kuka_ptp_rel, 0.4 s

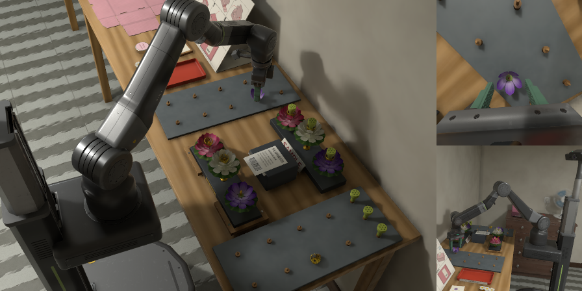R joints -32 61 57 0 61 64, 641 291 856, 0 -1 -100, 52 85 0, 63. Torso joints 466. Base. Camera 65 -868 2060, 23 61 -76, 94 -34 0

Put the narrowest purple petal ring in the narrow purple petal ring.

GRIP(41.3)
